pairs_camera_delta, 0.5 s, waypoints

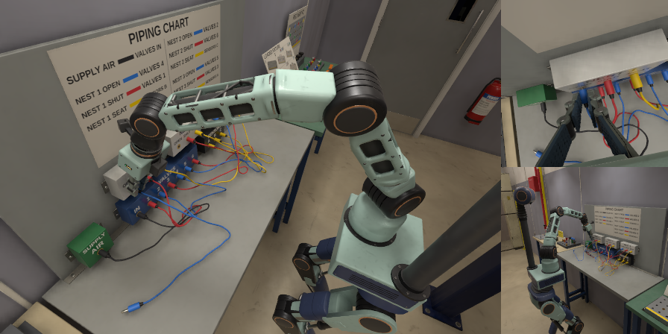R -305 53 677, -44 53 72, 43 -59 69, 13. Base. Camera 696, 8 -74 -67

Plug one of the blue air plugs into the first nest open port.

position x=-14 y=-4 z=+3 rotation rx=+0.3 ry=-0.9 rz=+0.8 grip=-13 | base forward=+0 left=+0 turn_left=+0.0
